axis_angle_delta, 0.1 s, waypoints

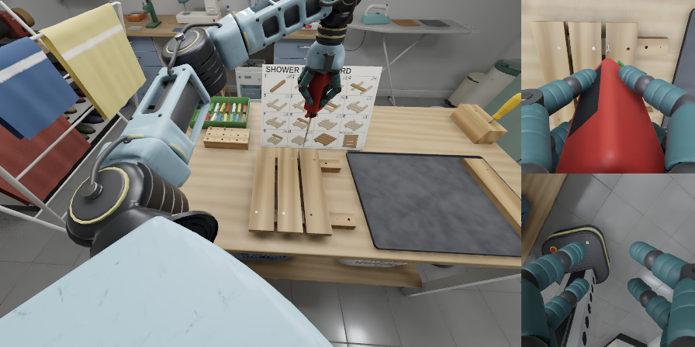R 389 -319 151, 0 0 -100, -20 -98 0, 35, tips 18 -26 131, 19 26 131, -19 26 131, -19 -26 131. L 550 300 275, -1 0 -100, 68 -73 0, 15, tips 22 15 128, 19 -16 130, -19 -15 129, -19 18 130. Base. Head 46 52. Camera 107 54 554, 43 45 -78, 72 -69 0

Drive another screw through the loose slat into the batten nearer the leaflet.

right position: 0.0 0.0 0.0; rotation: 0.85 -0.52 -0.09 0.1; gripper: 3.5; index: 0.0 0.0 0.0; middle: 0.0 0.0 0.1; ring: 0.0 0.0 0.0
left position: 1.7 -4.6 -2.3; rotation: -0.99 -0.09 0.05 0.7; gripper: 0.1; thumb: -0.3 -3.0 -1.9; index: -0.1 4.3 -3.2; middle: -0.1 4.4 -3.9; ring: -0.1 -4.5 -3.3
base: 0.0 0.0 0.0
head: -1.0 0.0
